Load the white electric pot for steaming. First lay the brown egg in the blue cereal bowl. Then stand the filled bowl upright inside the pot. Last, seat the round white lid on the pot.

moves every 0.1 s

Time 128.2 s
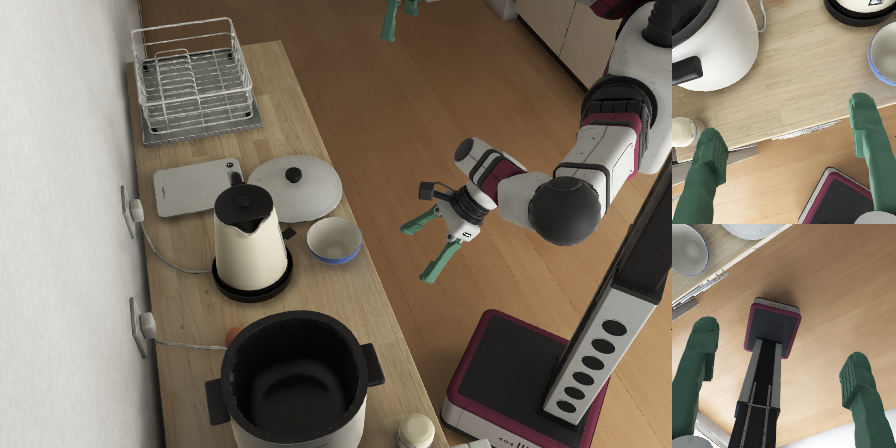C548 R533669543500600500549500587100e590633552 L537720434442580488477498597100e575644390

L500500500500500500497
L495499499500499500500
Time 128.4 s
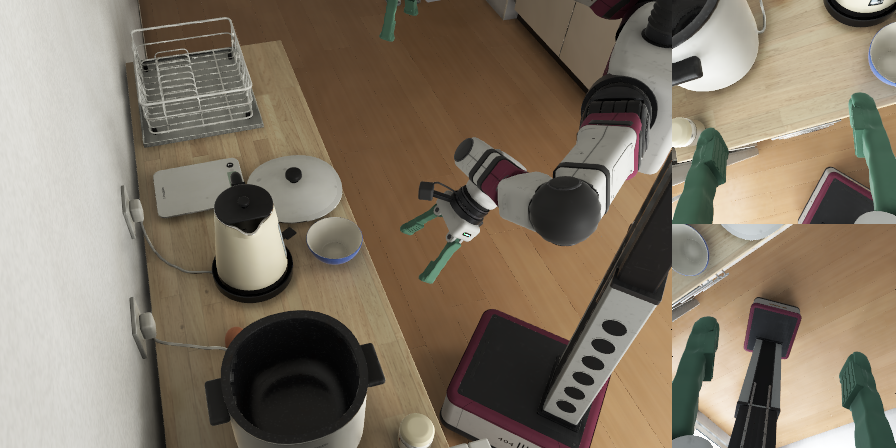C548 R533669543500600500549500587100e590632551 L537720434442580488477498597100e575644390

L486499498500498501493
L475498497499497501500
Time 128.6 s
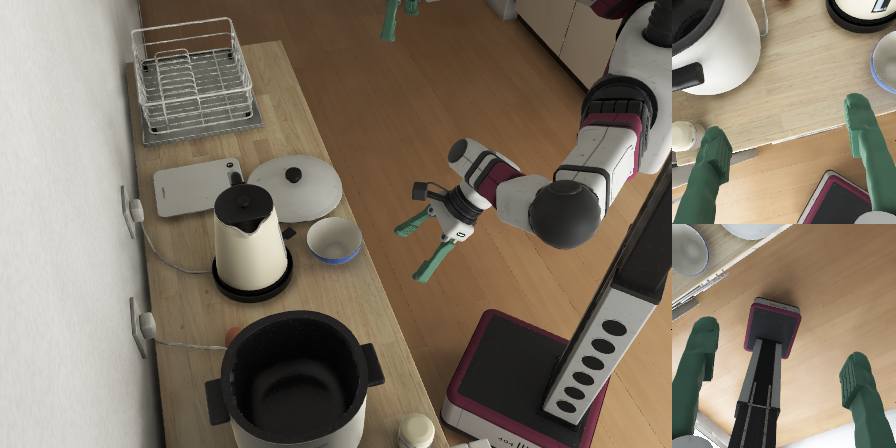C548 R534669543500600500548500587100e590632551 L533720433442580486475498597093e575645390

L465497496499497502496
L457498495499497502500
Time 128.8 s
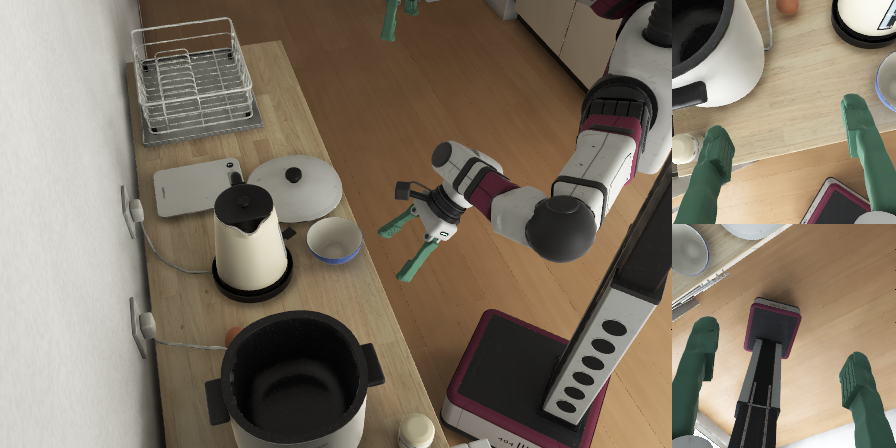C548 R533669543500600500548500587100e590632551 L525719432441579484473499596090e575651389

R500500500 L453498494499497502497
L452497495499498502500
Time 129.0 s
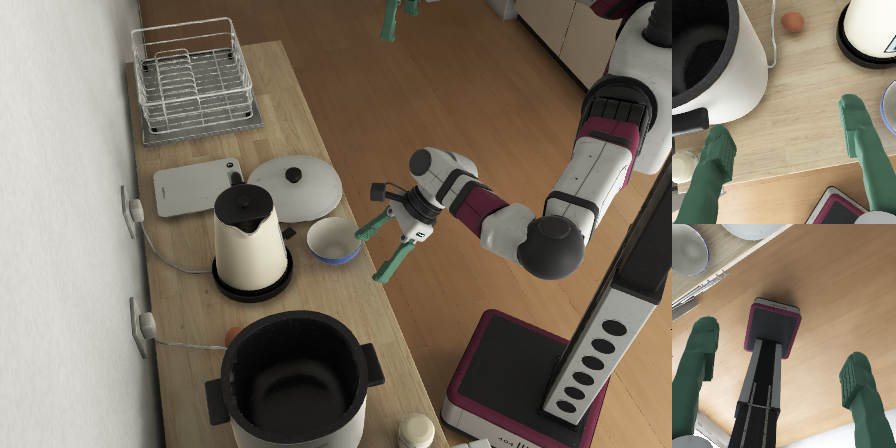C548 R533669543500600500548500587100e590632551 L514719431441579483471499596087e574660388

L451496495499499503497
L451496495
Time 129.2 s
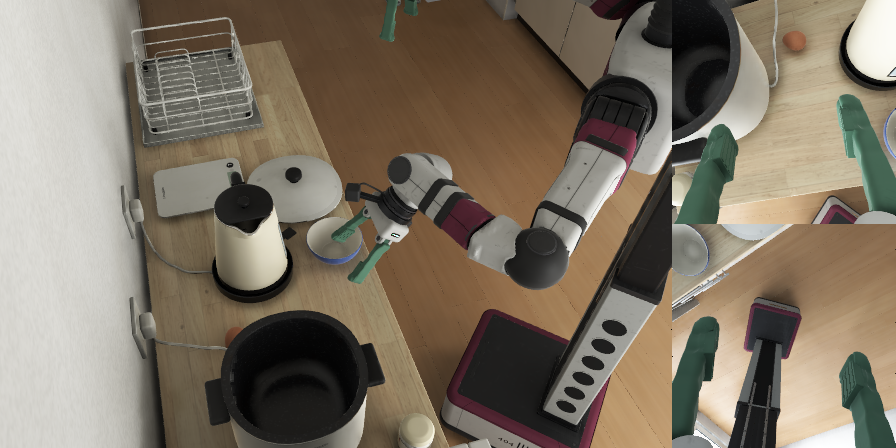C548 R533669543500600500548500587100e590633552 L503718430440578482470500595084e572668391

L451496495499499502500
L451495495499499503500
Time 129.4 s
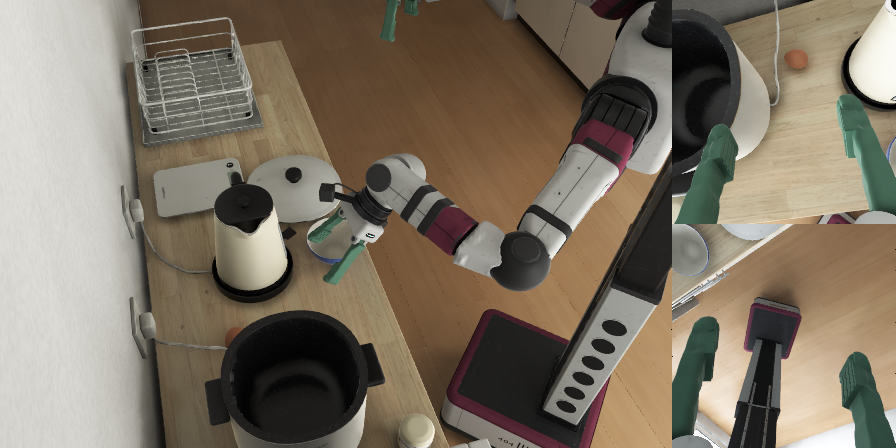C548 R533669543500600500549500587100e590633552 L492718429440578481470500595084e568675395

L451495495499499503494
L451494495499498503500
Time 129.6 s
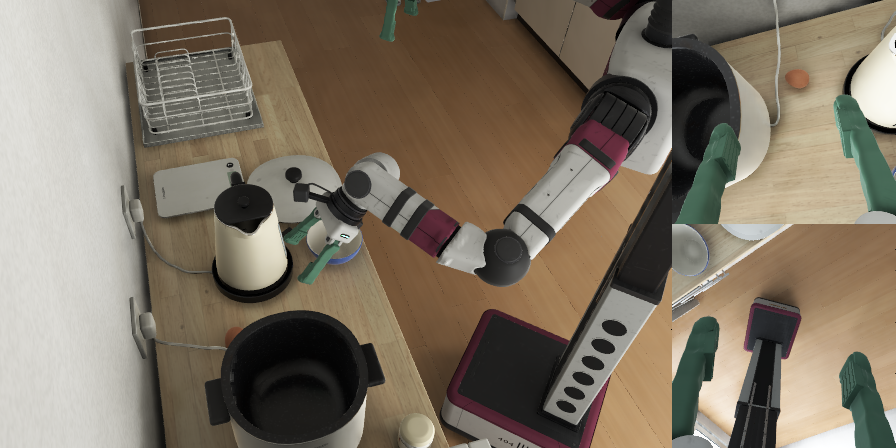C548 R533669543500600500549500587100e590633552 L481717427440577480469500595078e563680400

L451493495499497503493
L454493495499497503500
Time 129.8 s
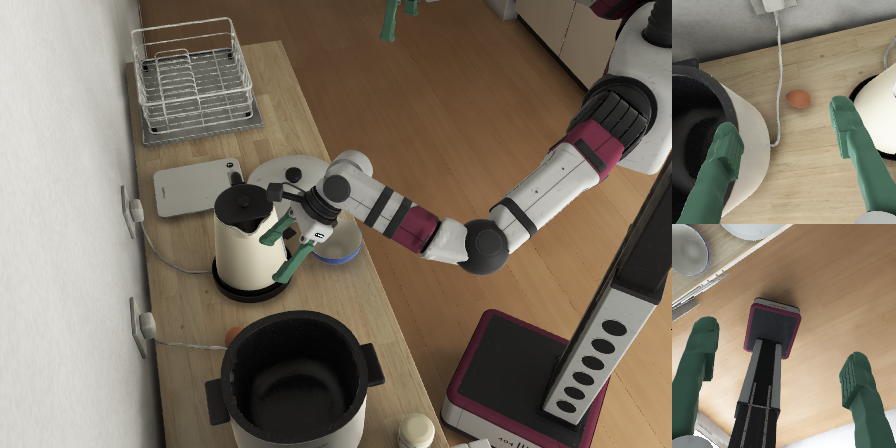C548 R533669543500600500548500587100e590633552 L471715426439577479466500594072e557682407

L458493496499497504495
L467494497498496504500
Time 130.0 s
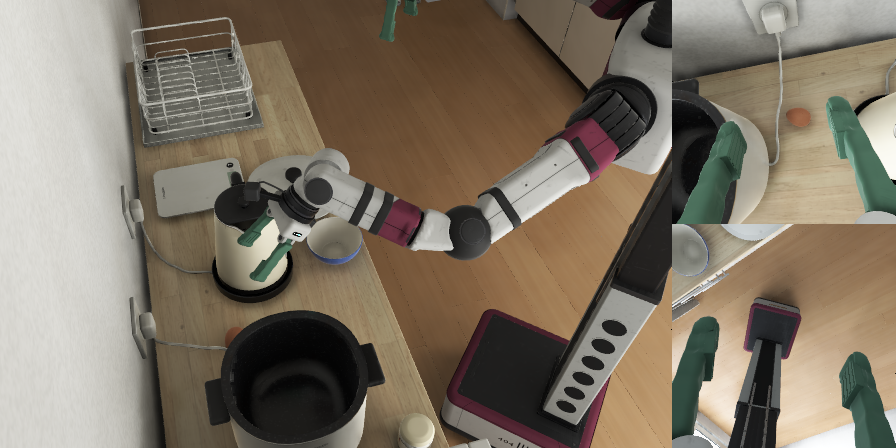C548 R533669543500600500548500587100e590633552 L462714426438575477464500593068e552682414

L478495498498496503500
L488497498499497503500
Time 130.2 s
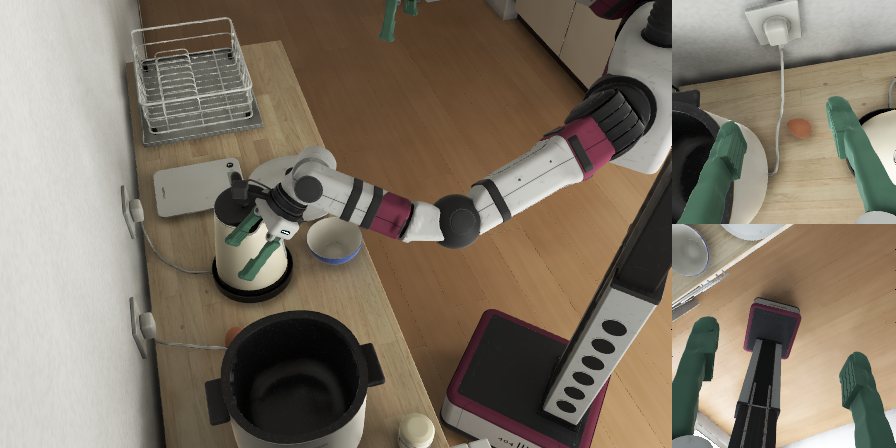C548 R533669543500600500549500587100e590633552 L458714426438574474462500592068e549681419

L495498498
hold
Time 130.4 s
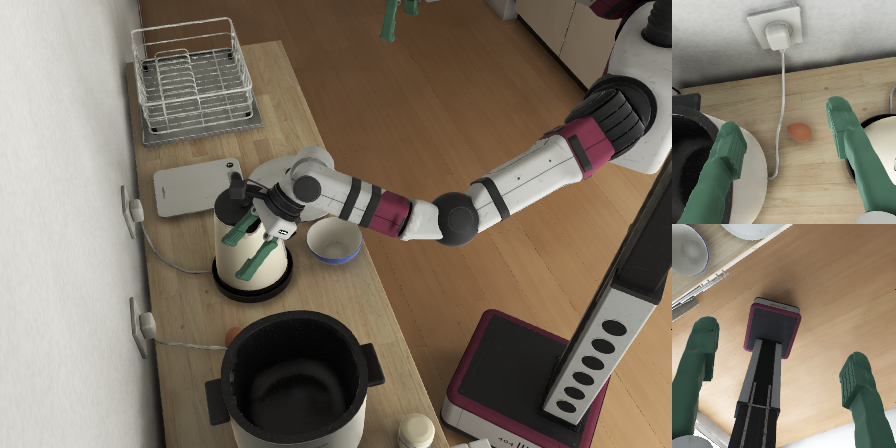C548 R533669543500600500548500587100e590633552 L457714425437573474461500592068e548681420

hold
hold
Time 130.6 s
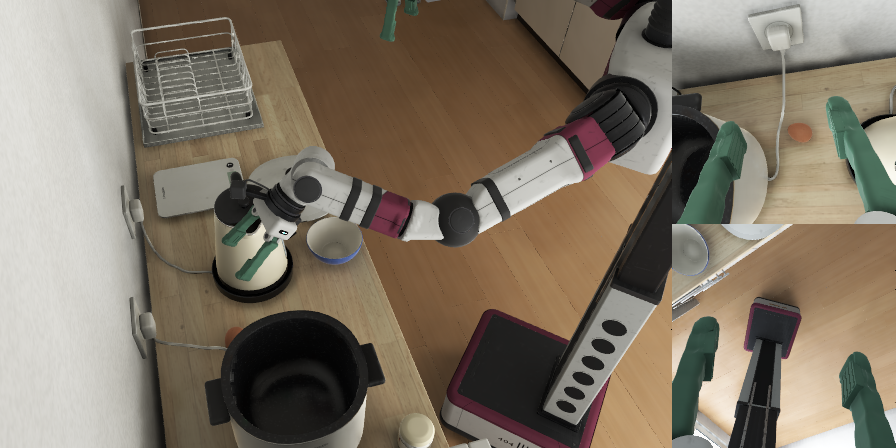C548 R533669543500600500548500587100e590632552 L457714425437573474461500592068e548681420

hold
hold
R500503501e500504500 L501502500e500503500
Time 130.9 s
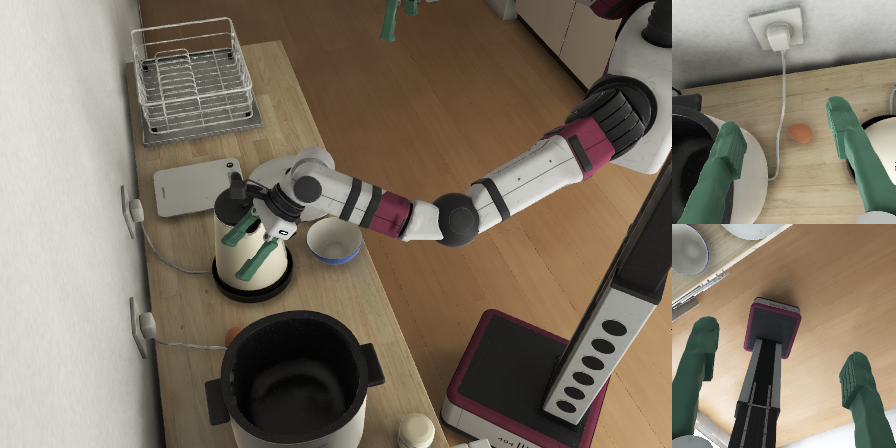C548 R533669543500600500548500587100e590632551 L457714425437573474461500592068e548681420

R501508500e500509500 L501508500e500509500
R501514500e500514500 L500514500e500514501
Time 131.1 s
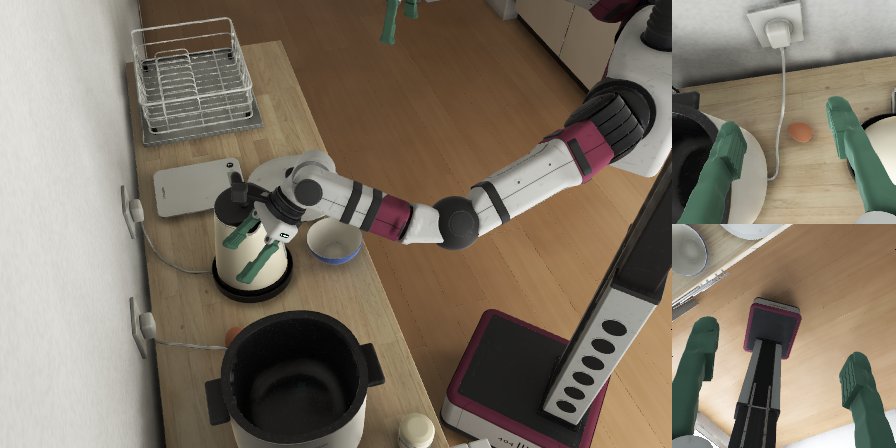C548 R534671543500600500549500587100e590634552 L457716425437573473461500592068e548683420

R500518500e500519500 L500518500e500518501
R500523500e498527502 L500522501e500521501
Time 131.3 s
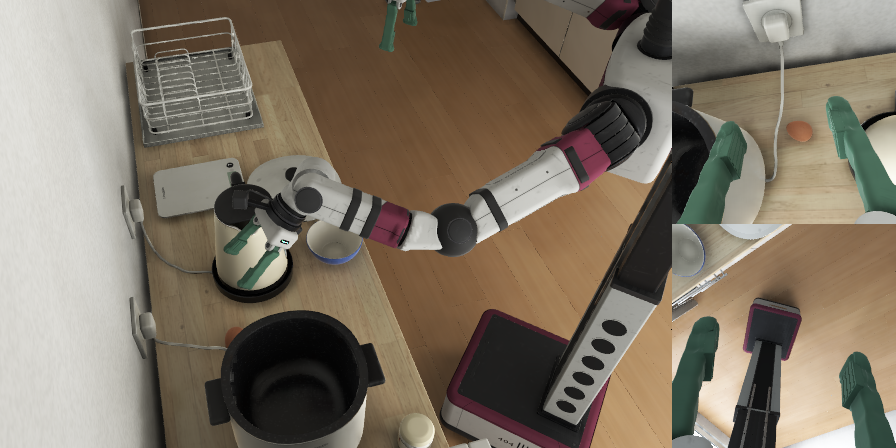C548 R533676543500600500549500587100e590639552 L457721425437573473461500592068e548687420

R500527500e498530503 L500526500e500524501
R500525500e499526501 L500525500e500523501
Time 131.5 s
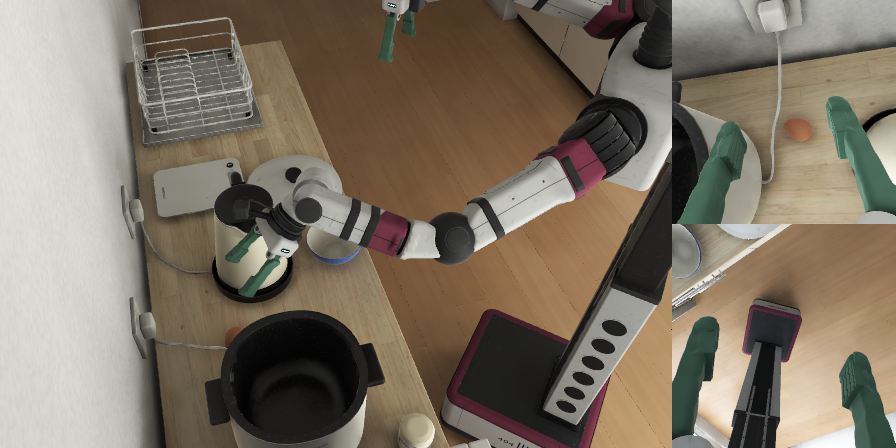C548 R533682543500600500548500587100e589646552 L457727425437573473461500592068e549692420

R501523500e500523500 L500523500e500523501
R501521500e500521500 L500521500e500522501
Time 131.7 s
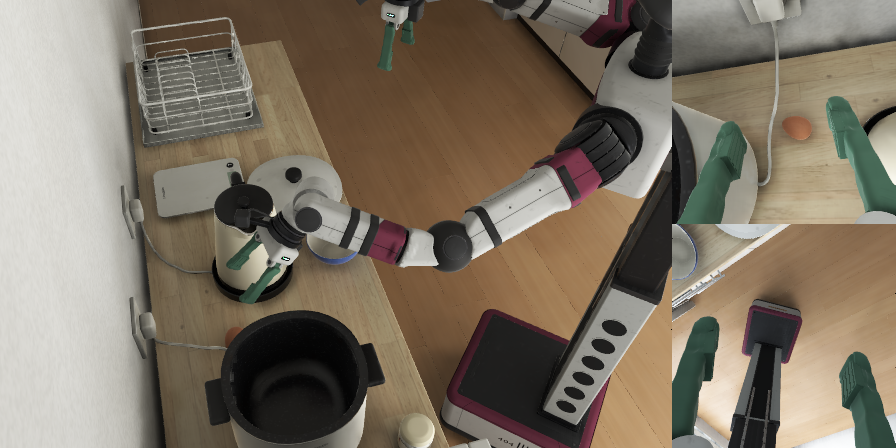C548 R533687543500600500548500587100e589651552 L457732425437573473461500592068e549697420

R501522500e500522500 L501522500e500522501
R501522500e500522500 L501522500e500522500
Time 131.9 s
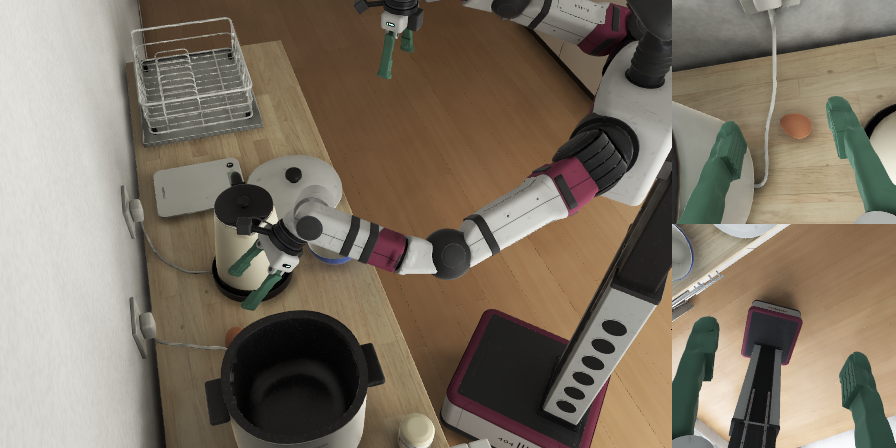C548 R533692543500600500548500587100e589656552 L457737425437573473461500592068e549702420

R501522500e500522500 L500521500e500521500
R500521500e500521500 L500520500e500521501
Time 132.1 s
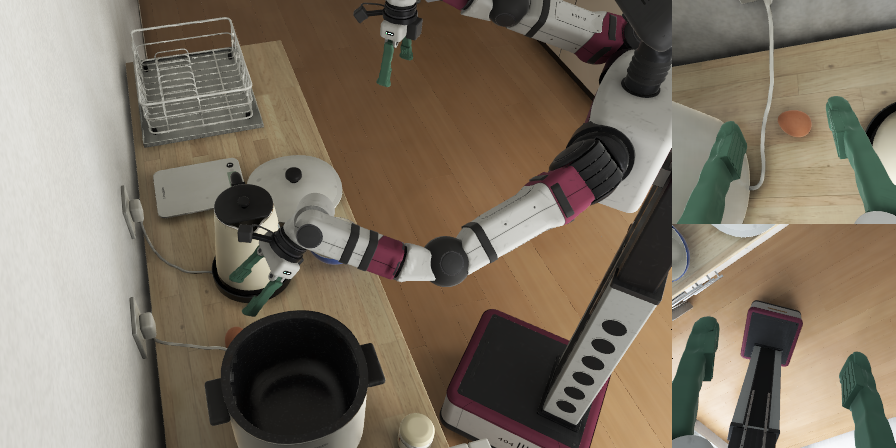C548 R533697543500600500548500587100e589661552 L457742425437573474461500592068e549707420

R500520500e500521500 L500520500e500521501
R501521500e500521500 L500521500e500521501
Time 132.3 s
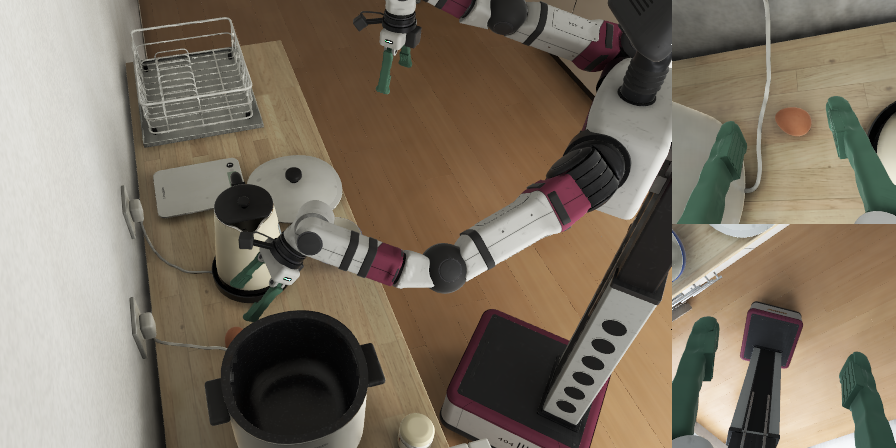C548 R533702543500600500548500587100e589665552 L457746425437573473461500592068e549712420

R501522500e500522500 L500522500e500522501
R501522500e500522500 L500522500e500522500
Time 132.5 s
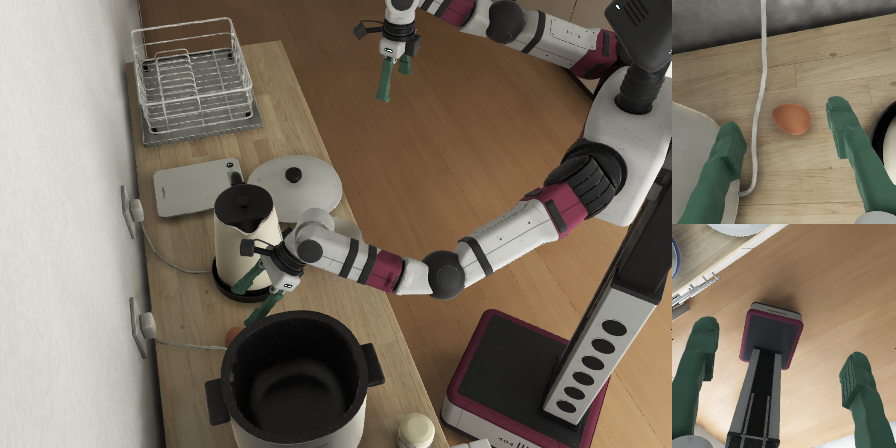C548 R533707543500600500548500587100e589670552 L457752425437573474461500592068e548717420

R500522500e500522500 L501521500e500522500
R500521500e500521500 L501521500e500522500
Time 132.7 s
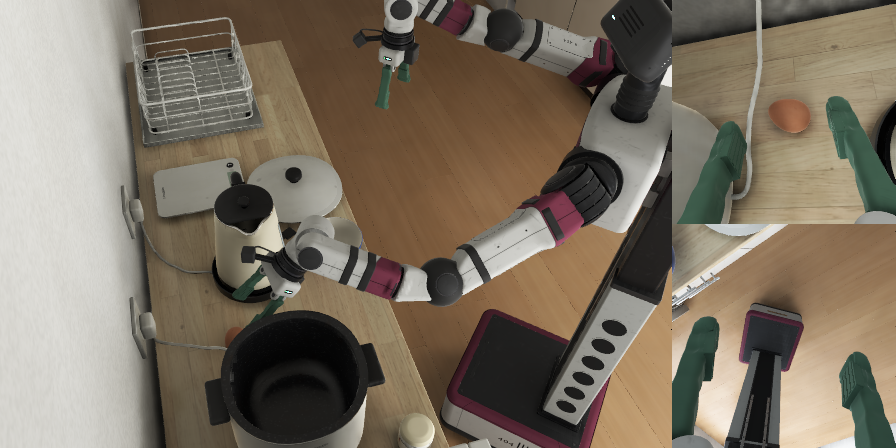C548 R533712543500600500548500587100e589675552 L457756425437573473461500592068e549722420

R501520501e500521500 L500520500e500521500
R501517501e501516499 L500517500e499520500
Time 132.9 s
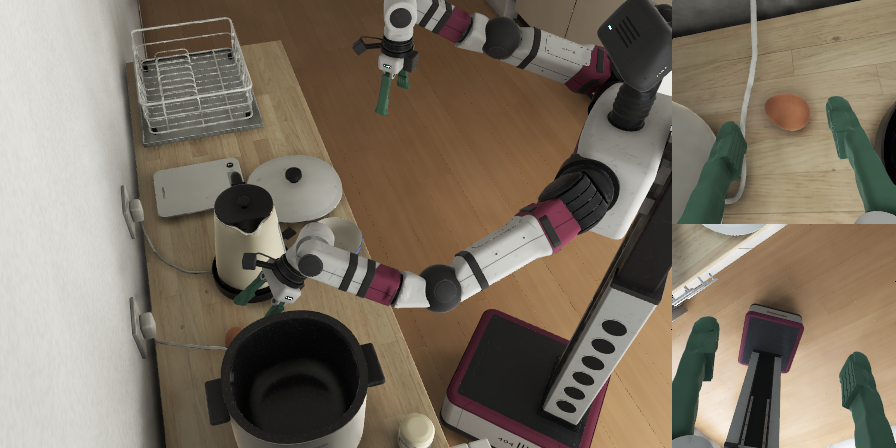C548 R533716543500600500548500587100e589680552 L457761425437573474461500592068e549727420

R501513500e502509497 L500512500e499516500
R500507500 L501507500
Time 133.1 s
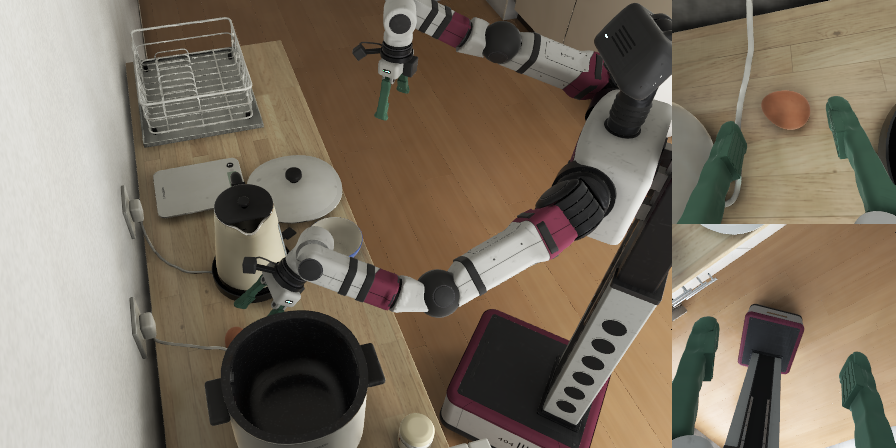C548 R533718543500600500548500587100e590682552 L457763425437573474461500592068e548730420

hold
hold
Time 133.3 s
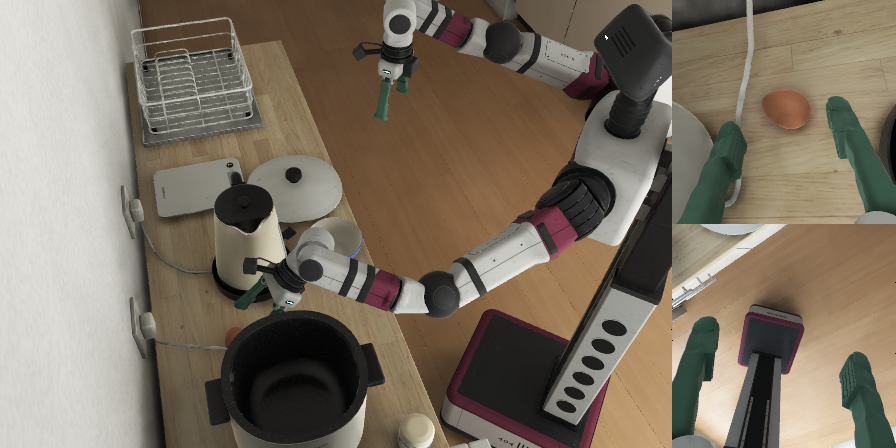C548 R533718543500600500549500587100e590682551 L457763425437573474461500592068e548731420

hold
L500501501
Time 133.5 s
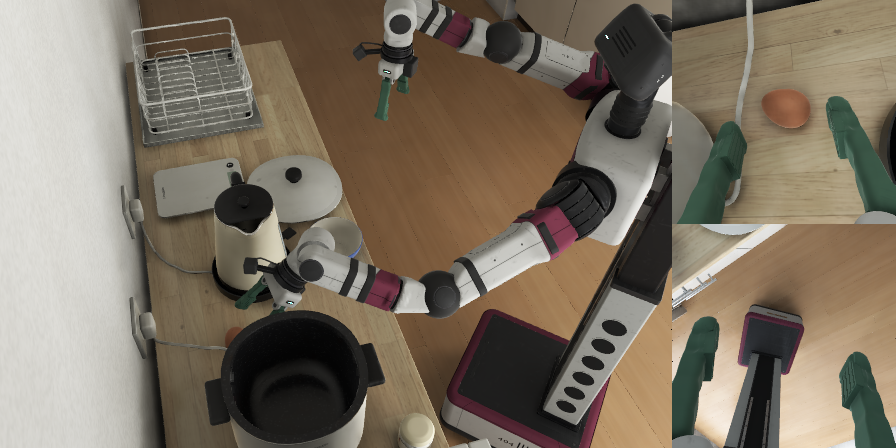C548 R533718543500600500549500587100e590682551 L457763425437573474461500592068e548731420

hold
L499503500500500500493
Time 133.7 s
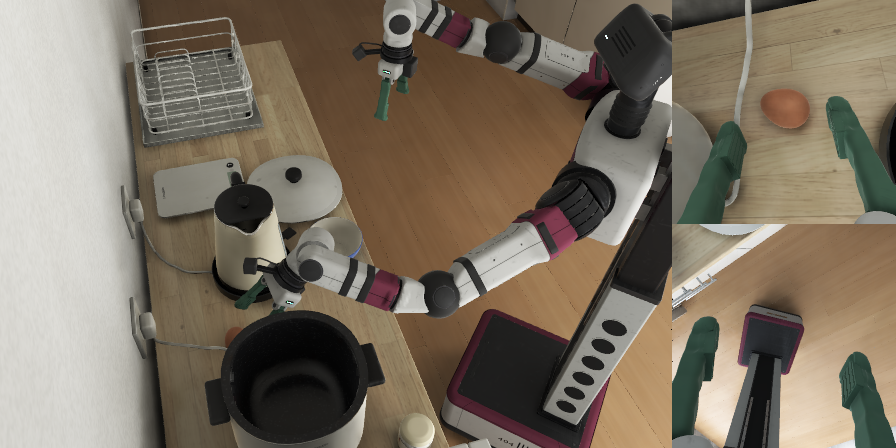C548 R533719543500600500548500587100e590682551 L457764425437573474461500592068e548731420

L497509499499499501500
L494515498
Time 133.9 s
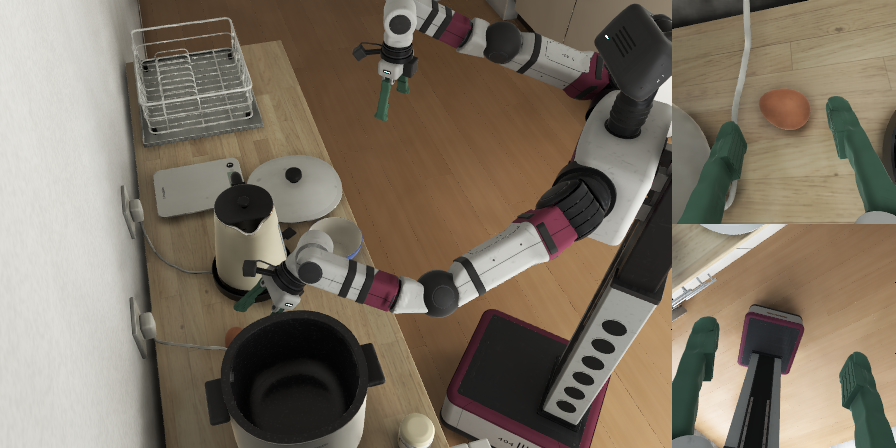C548 R533719543500600500548500587100e590682551 L456766425437572472460500592068e548732421

L491519497500499501500
L489519496500499501500
